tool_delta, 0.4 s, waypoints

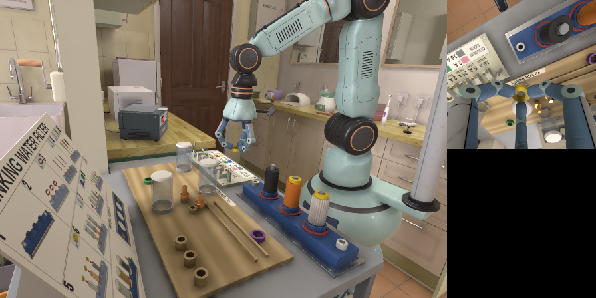R 54 228 703, 0 100 1, -44 1 -90, 23, tips 0 -20 133, 16 9 133, -17 9 133. Base. Camera 382, 2 31 95, 100 -6 0

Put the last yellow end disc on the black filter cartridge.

R591506502500501456485t500505497i493496495m508496495 B500500500
